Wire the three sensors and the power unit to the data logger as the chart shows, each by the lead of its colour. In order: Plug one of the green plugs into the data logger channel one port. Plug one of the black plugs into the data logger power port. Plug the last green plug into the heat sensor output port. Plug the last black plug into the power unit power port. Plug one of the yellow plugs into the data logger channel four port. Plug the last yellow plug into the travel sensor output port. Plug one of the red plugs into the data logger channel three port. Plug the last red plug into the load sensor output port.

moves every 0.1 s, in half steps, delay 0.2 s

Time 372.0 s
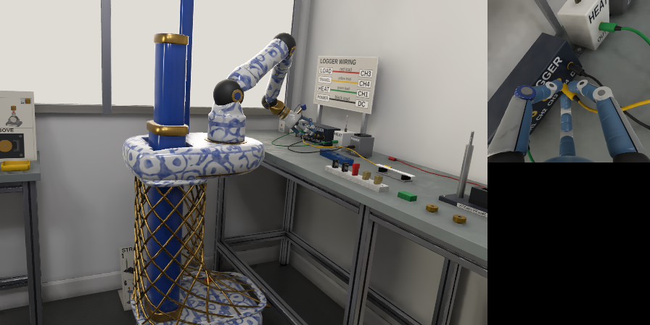C514 R588568721584554497451574455014t500481647i510502645m485502646e541475668

R507502505
R505498503
R504498501503498493500
R506500501504494487500
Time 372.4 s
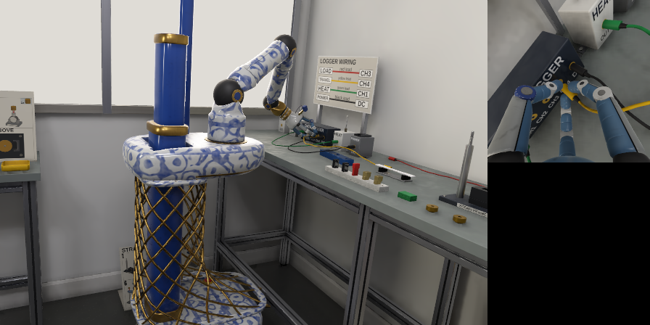C514 R590569722584554497451574455014t500481647i510502645m485502646e541475668

R508500500503492485500
R508500500505494485500
R508502500505494483500
R509506502503494483500
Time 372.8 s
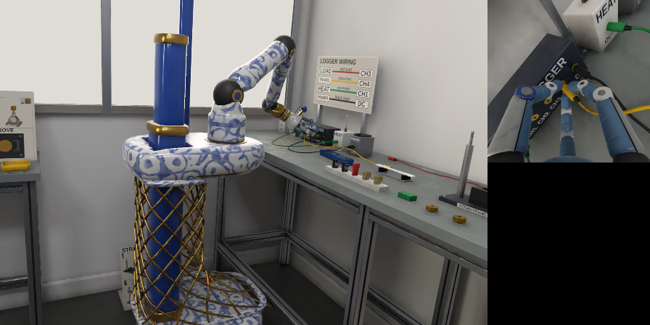C514 R590569722588547502459579454014t500481647i510502645m486504646e541477670

R506504501504494487500
R506498501504496491500
hold
hold
